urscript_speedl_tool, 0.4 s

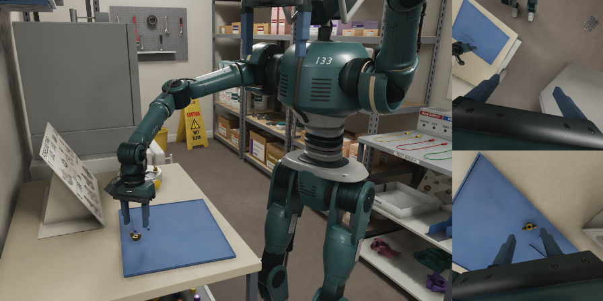R -261 528 962, 0 100 0, -96 0 28, 50. L 84 30 694, 0 100 0, 71 0 -71, 110. Base. Camera 594, 0 31 95, 100 0 0

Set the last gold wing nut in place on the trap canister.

speedl(in_tool([0.003, -0.002, 0.020, 0.00, 0.00, -0.01]), a=5) # right
rq_move(138) # right
speedl(in_tool([0.000, 0.000, 0.000, 0.00, 0.00, 0.00]), a=5) # left
rq_move(0) # left
set_base([0.000, 0.000, 0.000])
